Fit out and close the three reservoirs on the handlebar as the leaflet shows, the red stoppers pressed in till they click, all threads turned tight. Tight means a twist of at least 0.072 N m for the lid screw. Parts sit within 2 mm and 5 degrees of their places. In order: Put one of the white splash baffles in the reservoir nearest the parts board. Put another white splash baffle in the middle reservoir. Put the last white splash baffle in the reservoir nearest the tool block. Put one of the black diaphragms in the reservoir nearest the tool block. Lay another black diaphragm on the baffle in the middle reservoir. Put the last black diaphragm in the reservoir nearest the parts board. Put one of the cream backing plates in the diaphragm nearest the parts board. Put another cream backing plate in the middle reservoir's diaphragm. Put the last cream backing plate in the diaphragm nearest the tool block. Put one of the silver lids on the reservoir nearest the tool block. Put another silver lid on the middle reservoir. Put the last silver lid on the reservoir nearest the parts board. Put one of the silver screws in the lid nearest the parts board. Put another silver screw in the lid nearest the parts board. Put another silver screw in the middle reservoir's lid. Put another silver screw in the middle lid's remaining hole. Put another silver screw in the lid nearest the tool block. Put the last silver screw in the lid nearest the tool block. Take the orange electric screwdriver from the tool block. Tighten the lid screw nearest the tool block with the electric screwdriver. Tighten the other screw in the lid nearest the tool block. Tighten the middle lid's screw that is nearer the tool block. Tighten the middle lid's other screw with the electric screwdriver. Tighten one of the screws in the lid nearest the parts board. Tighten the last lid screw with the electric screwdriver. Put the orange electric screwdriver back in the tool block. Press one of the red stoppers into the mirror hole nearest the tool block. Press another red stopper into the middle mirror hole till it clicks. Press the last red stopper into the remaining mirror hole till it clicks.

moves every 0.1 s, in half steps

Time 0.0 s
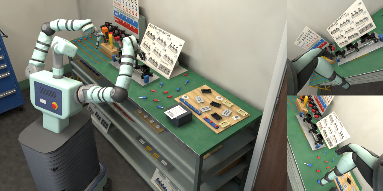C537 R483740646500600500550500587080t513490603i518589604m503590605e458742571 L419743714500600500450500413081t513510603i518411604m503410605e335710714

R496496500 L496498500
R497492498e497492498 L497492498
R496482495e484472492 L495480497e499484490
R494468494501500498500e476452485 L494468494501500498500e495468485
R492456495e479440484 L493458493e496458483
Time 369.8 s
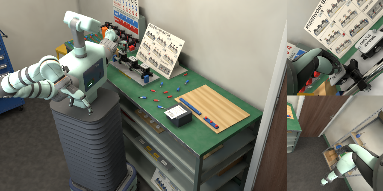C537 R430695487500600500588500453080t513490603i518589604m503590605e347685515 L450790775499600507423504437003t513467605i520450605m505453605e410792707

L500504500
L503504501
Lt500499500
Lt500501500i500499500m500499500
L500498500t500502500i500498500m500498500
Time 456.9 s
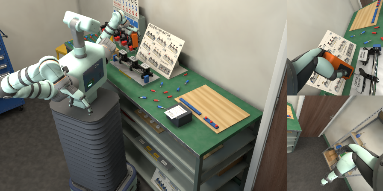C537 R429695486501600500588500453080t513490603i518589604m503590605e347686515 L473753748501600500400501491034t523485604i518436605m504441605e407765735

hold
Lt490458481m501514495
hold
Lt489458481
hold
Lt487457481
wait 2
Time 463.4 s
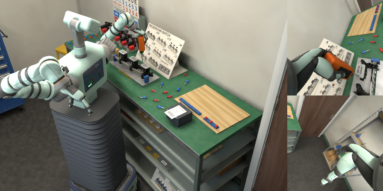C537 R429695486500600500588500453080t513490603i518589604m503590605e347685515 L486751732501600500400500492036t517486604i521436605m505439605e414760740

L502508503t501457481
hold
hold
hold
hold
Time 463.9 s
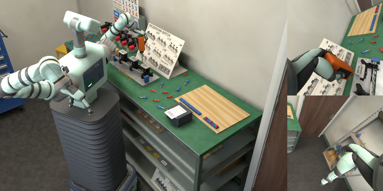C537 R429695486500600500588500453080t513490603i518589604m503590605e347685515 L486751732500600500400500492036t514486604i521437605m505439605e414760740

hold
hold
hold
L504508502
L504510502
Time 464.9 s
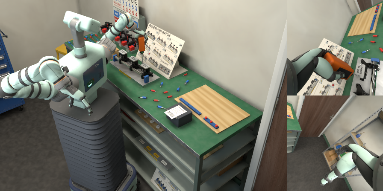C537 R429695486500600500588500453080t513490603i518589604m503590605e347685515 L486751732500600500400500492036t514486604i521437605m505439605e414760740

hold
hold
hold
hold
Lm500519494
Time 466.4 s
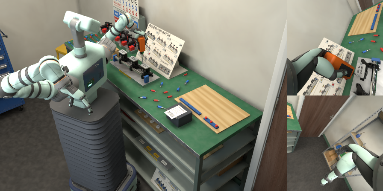C537 R429695486500600500588500453080t513490603i518589604m503590605e347685515 L486752732501600500400501491034t525486604i519436605m504442605e414761740

hold
Lt491458481m501513495
L505508497
Lt489458481
hold
Lt487458481
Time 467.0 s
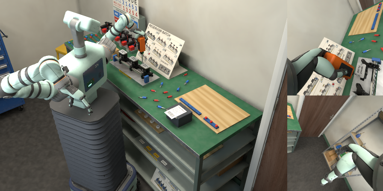C537 R429695486501600500588500453080t513490603i518589604m503590605e347685515 L486752732501600500400501490034t525485604i517435605m504441605e414761740

hold
Lt486458481i501524493
hold
Lt485458480m501514495
hold
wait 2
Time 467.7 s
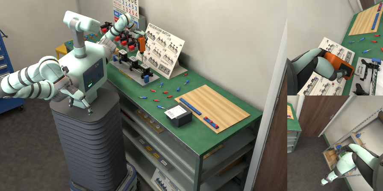C537 R429695486500600500588500453080t513490603i518589604m503590605e347685515 L486752732501600500401501489035t523485604i518435605m505441605e414761740

hold
hold
hold
L503502501498502501500
L503496501498496501500e504498502
L503494501500488500500
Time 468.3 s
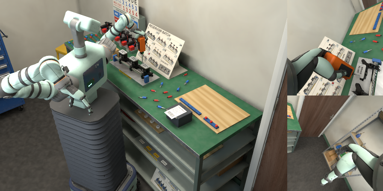C537 R430695486500600500588500453080t513490603i518589604m503590605e347686515 L486752732500600500401500486035t521485604i519435605m505440605e413760740

L501492502500484500500t487457481i500524494
L501492502498488501500
L501492502500492500500
L500490500500494500500t490457481i499522494m500517494
L500486500500498500500
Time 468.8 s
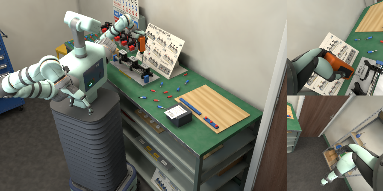C537 R430695487500600500588500453080t513490603i518589604m503590605e347685515 L487752732501600500404500472036t516486604i521435605m506439606e411756741

L500482500500502500500
L501476497500502500500
L502464496500506500500t502457481i496524493m498521490
L503452491500512500500
L510446476500516500500e527460523
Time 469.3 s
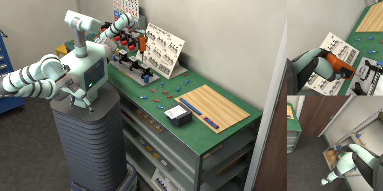C537 R430694488500600500588500453080t513490603i518589604m503590605e347685515 L487749732499600499404499472036t517486605i521435606m506439606e411752743

L521452459502518499500e540470524
L530490451502522499500e544496511
L536512454500522500500e541508506
L529520468498518501500
L515520483497514499500t505458481i497523493
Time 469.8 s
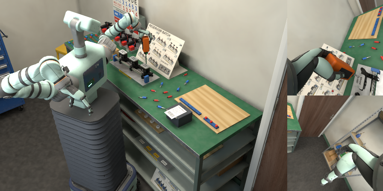C537 R430695486500600500588500453080t513490603i518589604m503590605e347685515 L495746721500600500401500490036t514486604i521436605m506438606e422749746

L504510492
L499500496
hold
hold
hold
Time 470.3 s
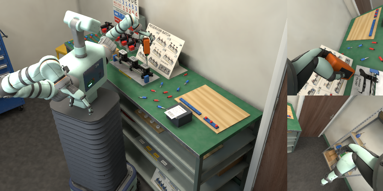C537 R430695487500600500588500453080t513490603i518589604m503590605e347685515 L495748720500600500400500493036t515486604i521436605m506439606e423752745

hold
Lt505457481
hold
hold
L500492500
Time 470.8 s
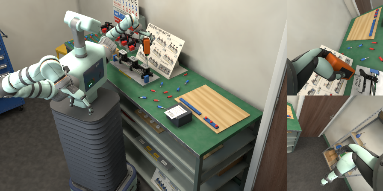C537 R430695487500600500588500453080t513490603i518589604m503590605e347685515 L495748720500600499400500493036t516486605i521436605m506439606e423752745

L502490499
hold
hold
hold
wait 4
L501496497
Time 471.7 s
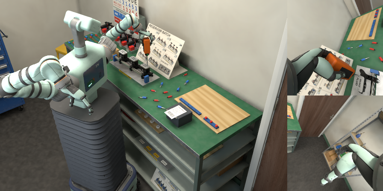C537 R430695487500600500588500453080t513490603i518589604m503590605e347685515 L496748720500600499400500493036t516486605i521436605m506439606e423751746

L501498497
L502500499
L500502500
L500502500t505457481m499520491
L499502498
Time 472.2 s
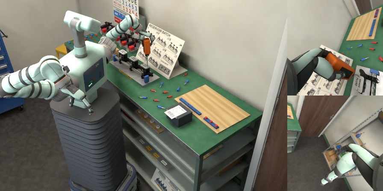C537 R430695487500600500588500453080t513490603i518589604m503590605e347685515 L496749720500600499400500493036t516486605i521436605m506439605e423752745

L499504498
L500506500
L501508502
hold
Lm498518493
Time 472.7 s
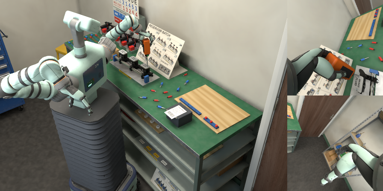C537 R429695486500600500588500453080t513490603i518589604m503590605e347685515 L495749720501600500400501493036t519486605i521436605m506440605e423753745

L504508502
hold
hold
Lt500457481
hold
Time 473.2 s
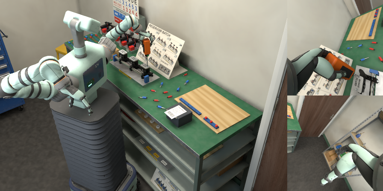C537 R429695486500600500588500453080t513490603i518589604m503590605e347685515 L495749720500600500400500493035t519486604i520436605m504440605e423753745

hold
hold
L502508503
L501508504t499457481
L501508504
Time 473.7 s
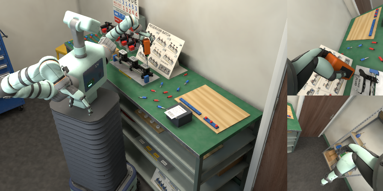C537 R429695486500600500588500453080t513490603i518589604m503590605e347685515 L495750720500600500400500493036t518486604i520436605m504440605e423753745

L503508505
L503508505
L503508505
L502508506
hold
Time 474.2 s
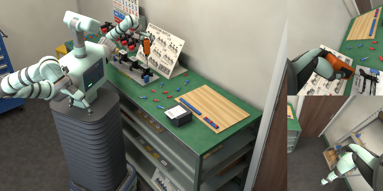C537 R429695486500600500588500453080t513490603i518589604m503590605e347685515 L495750721500600499400500493036t517486604i520436605m504440605e422754745

L502508503
hold
L502508503
hold
hold
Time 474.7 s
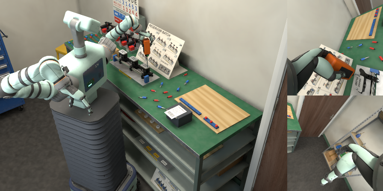C537 R429695486500600500588500453080t513490603i518589604m503590605e347685515 L495750721500600499400500493036t516486604i520436605m504440605e422754745

hold
L503508501
Lt500457481m501518493
L502508503
L502508503
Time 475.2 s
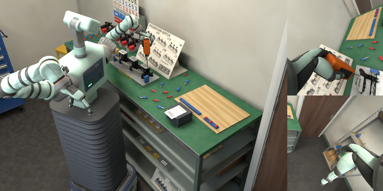C537 R429695486500600500588500453080t513490603i518589604m503590605e347685515 L495750721500600499400500493036t513485604i521436605m506438605e422754744

hold
hold
L501508502
Lt506458481
hold
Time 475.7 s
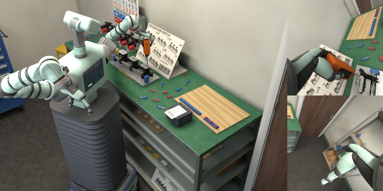C537 R429695486500600500588500453080t513490603i518589604m503590605e347685515 L495750721501600500400500492036t514485604i521436605m506438605e422754744

hold
hold
hold
L503508501i498525493m499516494
hold
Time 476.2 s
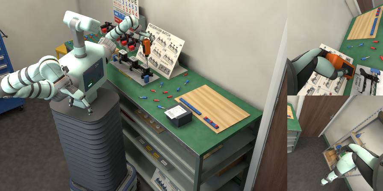C537 R429695486501600500588500453080t513490603i518589604m503590605e347685515 L495751721501600500400501491034t528485603i517435605m504442604e422754744

Lt488458482m500513495
hold
Lt487458482
hold
Lt486458481
Lt485458481
hold
Lt484458481i502526493m502514495
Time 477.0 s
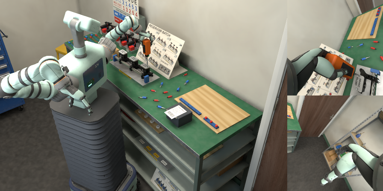C537 R429695486500600500588500453080t513490603i518589604m503590605e347685515 L495751721501600500400501491034t526485604i516435605m503442605e422754744

hold
hold
hold
L503502501501500502500
L503496501501494502500i500525493e501494504
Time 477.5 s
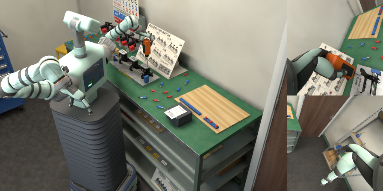C537 R430695486500600500588500453080t513490603i518589604m503590605e347685515 L495750721501600501401501487035t524485604i519435605m505441605e422753745

L503494501498490501500e501490504
L501492502498486501500
L500492500500486500500t486457480i499524493
L500492500500490500500
L500490500500496500500
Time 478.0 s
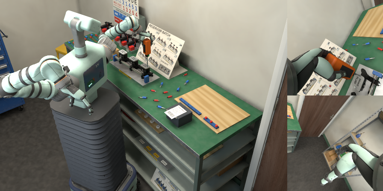C537 R430695487500600500588500453080t513490603i518589604m503590605e347685515 L496750721500600500404500472036t518485604i520435605m506439606e421748746

L500486500500498500500t489458481i499524494
L500482500
L498474501500502500500
L499460506500498500500t501458482i497525493m499520490
L497444517500494500500e510462510
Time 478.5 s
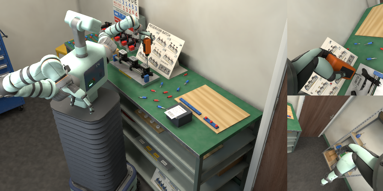C537 R431694488500600500588500453080t513490603i518589604m503590605e347685515 L496748723499600500406499467036t518486604i521435606m506439606e420744747

L495434542501484497500e510476508
L494438569502474499500e502478506
L493460589500468500500e491486501
L493472604500466500500e486490500
L489478609500464500500e488492501
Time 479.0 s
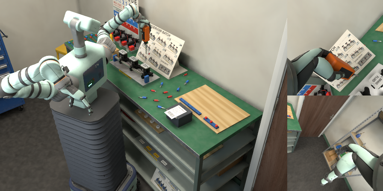C537 R430695486500600500588500453080t513490603i518589604m503590605e347685515 L494736742500600499416500446036t515486604i522436606m507438605e420738748

L486480608503462501500t505458481e493494500
L481482607503462501500e497496499
L476484603503462501500e498500501
L469486601503462501500
L464488600503462501500
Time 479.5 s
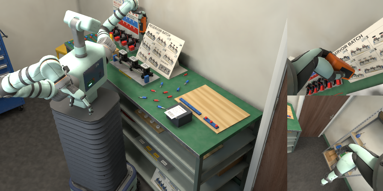C537 R430695487500600500588500453080t513490603i518589604m503590605e347685515 L488732774500600499443499418036t516486604i522436606m507439605e419736748

L457494597503462501500e502506499
L448498595503462501500e504510499
L442500590503462501500e499510498
L433502584503462501500e496508498
L425506575503462501500e491508497
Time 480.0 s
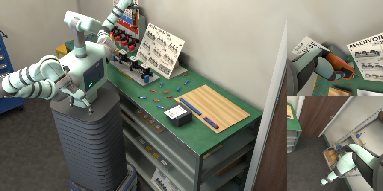C537 R430695487500600500588500453080t513490603i518589604m503590605e347686515 L472733799501600499475499403036t516486604i522436606m507439605e419738748

L419510569503462501500e488508496
L414514563503462501500t505457481e487514495
L410518556501462502500e496524493
L408520550501462502500e493522493
L407522544502462503500e484512494
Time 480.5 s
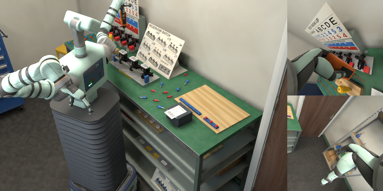C537 R430695487500600500588500453080t513490603i518589604m503590605e347685515 L448738816501600499510499401036t518486604i521436606m507439605e417741747

L403524539502462503500e487518492
L401526536501462502500e488514493
L401530533501462502500e477506491
L404532529502462503500e483508492
L409534526502464503500e487506495
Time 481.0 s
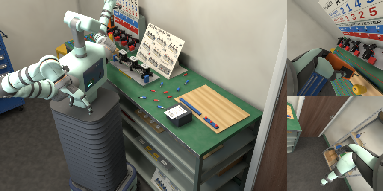C537 R430695487500600500588500453080t513490603i518589604m503590605e347686515 L421747826501600500544499410036t519486604i521436606m507439605e413743746

L420538521501468502500
L443534512501474502500
L467528505501482502500m498519493
L487514499
L498502497
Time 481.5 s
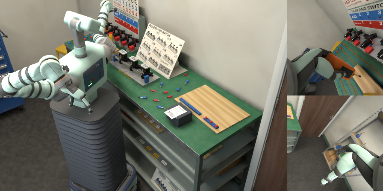C537 R430695487500600500588500453080t513490603i518589604m503590605e347686515 L410756829501600500559499419036t519486604i521436606m506439605e410744745

L501496497501500502500
L501494497
hold
hold
L502492496
hold
